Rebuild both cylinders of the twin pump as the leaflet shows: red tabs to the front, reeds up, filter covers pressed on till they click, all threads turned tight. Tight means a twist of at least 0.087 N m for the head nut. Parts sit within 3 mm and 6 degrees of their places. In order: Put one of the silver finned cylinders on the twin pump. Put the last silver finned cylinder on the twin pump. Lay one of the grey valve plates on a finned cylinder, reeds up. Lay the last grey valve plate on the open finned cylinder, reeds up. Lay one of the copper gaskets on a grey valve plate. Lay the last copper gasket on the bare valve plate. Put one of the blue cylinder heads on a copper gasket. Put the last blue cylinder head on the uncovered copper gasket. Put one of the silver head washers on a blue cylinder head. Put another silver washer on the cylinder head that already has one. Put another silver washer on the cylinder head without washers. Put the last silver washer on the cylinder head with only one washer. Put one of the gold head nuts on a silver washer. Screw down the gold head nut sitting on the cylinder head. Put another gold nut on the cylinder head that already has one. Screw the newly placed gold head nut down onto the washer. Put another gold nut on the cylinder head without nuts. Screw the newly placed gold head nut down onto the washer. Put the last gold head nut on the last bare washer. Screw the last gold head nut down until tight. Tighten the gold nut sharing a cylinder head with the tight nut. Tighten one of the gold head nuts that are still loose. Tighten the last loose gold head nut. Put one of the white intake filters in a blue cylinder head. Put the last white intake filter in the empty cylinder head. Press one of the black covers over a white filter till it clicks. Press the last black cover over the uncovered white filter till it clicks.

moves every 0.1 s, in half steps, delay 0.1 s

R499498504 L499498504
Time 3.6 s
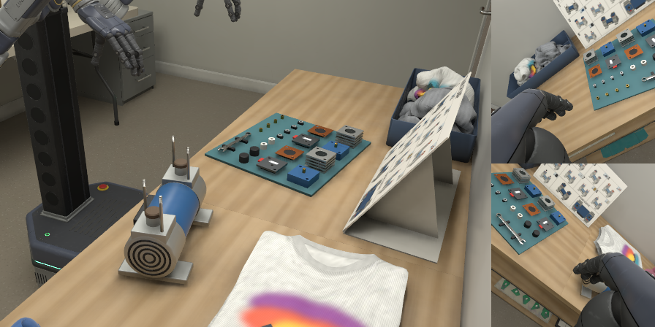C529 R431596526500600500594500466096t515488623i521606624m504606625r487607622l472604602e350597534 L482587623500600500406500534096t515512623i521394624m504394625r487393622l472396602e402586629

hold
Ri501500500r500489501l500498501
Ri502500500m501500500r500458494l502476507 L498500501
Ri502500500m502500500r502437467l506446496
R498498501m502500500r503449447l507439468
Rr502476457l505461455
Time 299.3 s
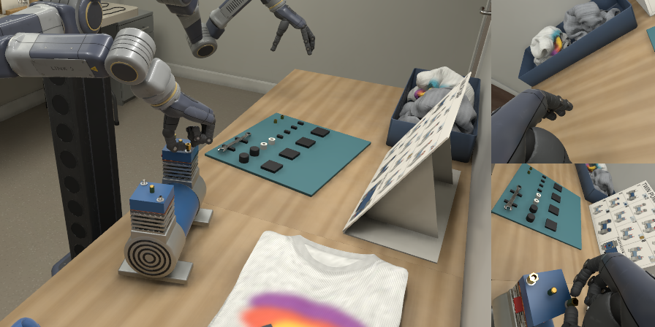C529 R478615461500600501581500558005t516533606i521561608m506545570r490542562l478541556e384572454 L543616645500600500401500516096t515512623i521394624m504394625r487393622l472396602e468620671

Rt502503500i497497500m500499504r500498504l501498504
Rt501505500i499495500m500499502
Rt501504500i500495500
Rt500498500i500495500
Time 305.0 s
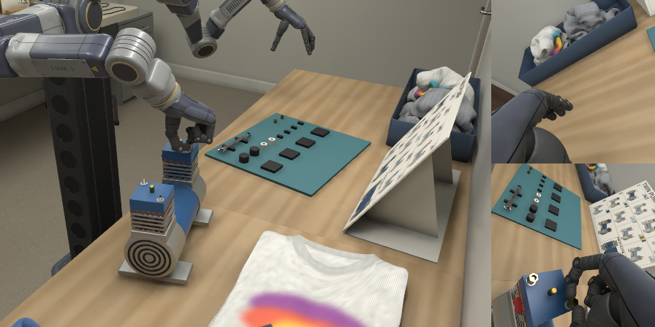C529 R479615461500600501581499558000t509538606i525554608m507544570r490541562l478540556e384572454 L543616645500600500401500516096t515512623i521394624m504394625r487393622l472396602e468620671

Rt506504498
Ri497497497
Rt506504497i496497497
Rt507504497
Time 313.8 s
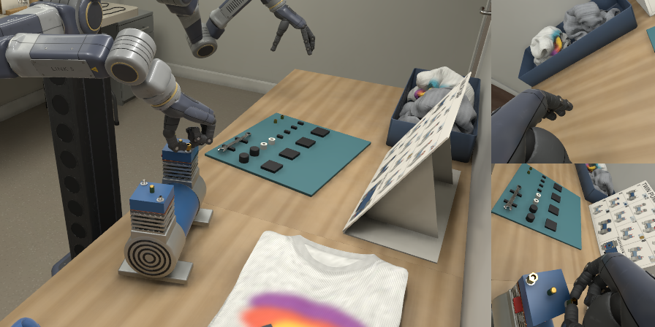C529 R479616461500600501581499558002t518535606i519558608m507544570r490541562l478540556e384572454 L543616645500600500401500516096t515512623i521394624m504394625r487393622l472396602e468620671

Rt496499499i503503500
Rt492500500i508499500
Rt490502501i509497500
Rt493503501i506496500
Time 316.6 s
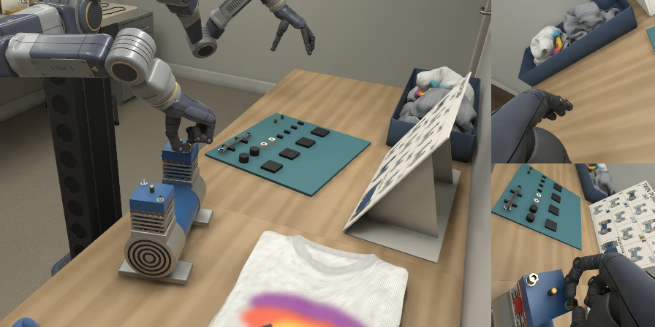C529 R479615461500600501581499558000t509538606i526554608m507544570r490541562l478540556e384572454 L543616645500600500401500516096t515512623i521394624m504394625r487393622l472396602e468620671

Rt506504498i497496497
Ri497496497
Rt506504497i496496497
Rt506504497i496496497
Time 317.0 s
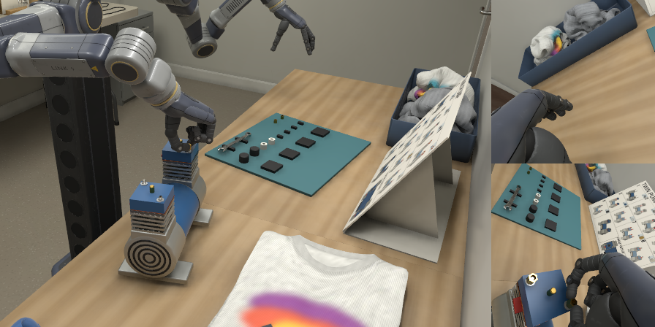C529 R479615461500600501581499558000t512537607i524555608m507544570r490541562l478540556e384572454 L543616645500600500401500516096t515512623i521394624m504394625r487393622l472396602e468620671

Rt507505497
Ri498496497
Rt505506497
Rt502500499i499501499
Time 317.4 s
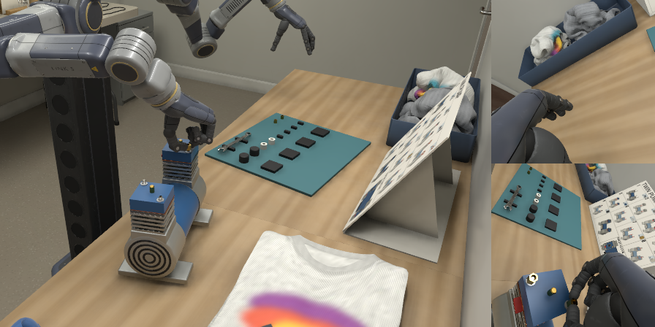C529 R479615461500600501581499558000t517535606i519556608m507544570r490541562l478540556e384572454 L543616645500600500401500516096t515512623i521394624m504394625r487393622l472396602e468620671

Rt501498500i499503500
Rt501497499i499505500
Rt499498499i501504500
Rt495499500i504502500
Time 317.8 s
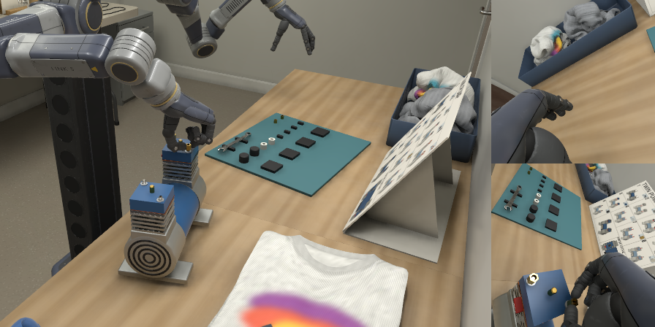C529 R478615461500600501581499559004t518533606i518560608m507544570r490541562l478540556e384572454 L543616645500600500401500516096t515512623i521394624m504394625r487393622l472396602e468620671

Rt491501500i508499500
Rt490502501i508496500
Rt494503500i505496500
Rt499505500i500494499
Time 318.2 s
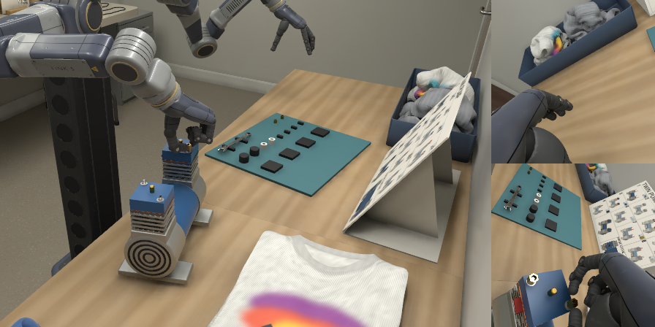C529 R479615461500600501581500558003t509534606i527559608m507544570r490541562l478540556e384572454 L543616645500600500401500516096t515512623i521394624m504394625r487393622l472396602e468620671

Rt504507499i496493498
Rt506508498i496492497
Rt505505498i497496498
Rt505504498
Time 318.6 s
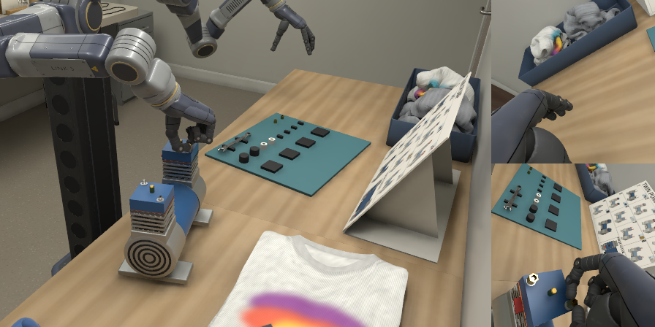C529 R479615461500600501581499558000t510538606i526554608m507544570r490541562l478540556e384572454 L543616645500600500401500516096t515512623i521394624m504394625r487393622l472396602e468620671

Rt506504498
Rt506504497i496496497
Rt506504497
Rt506504497i496496497
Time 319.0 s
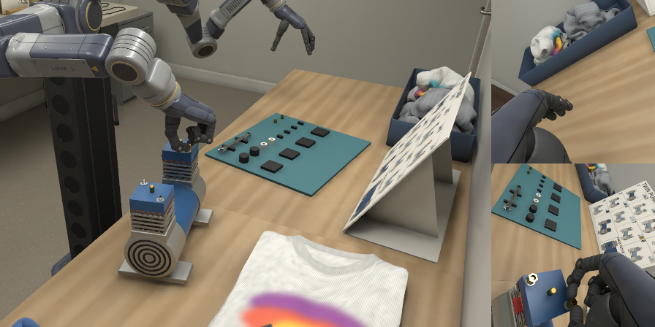C529 R479615461500600501581500558000t512536607i523555608m507544570r490541562l478540556e384572454 L543616645500600500401500516096t515512623i521394624m504394625r487393622l472396602e468620671

Rt506505497
hold
Rt504506497i500495498
Rt501499500i499502500
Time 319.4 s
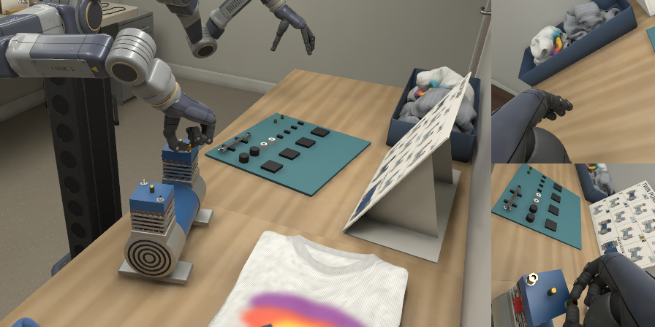C529 R479615461500600501581499558000t517535606i519556608m507544570r490541562l478540556e384572454 L543616645500600500401500516096t515512623i521394624m504394625r487393622l472396602e468620671

Rt501498499i499505500
Rt501497500i500506500
Rt497499500i503503500
Rt493500500i507500500
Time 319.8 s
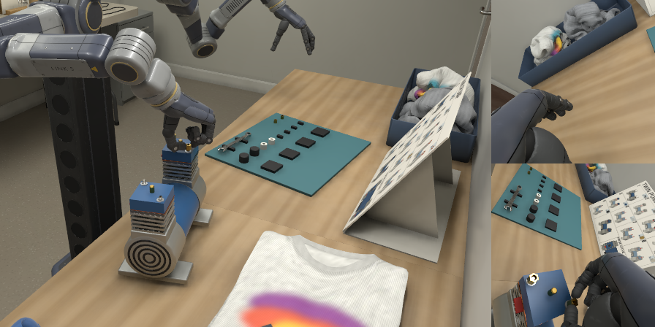C529 R478615461500600501581499558005t518533606i519561608m507544570r490541562l478540556e384572454 L543616645500600500401500516096t515512623i521394624m504394625r487393622l472396602e468620671

Rt490502500i509497500
Rt492503500i506496500
Rt497504499i502495499
Rt502506499i497493498
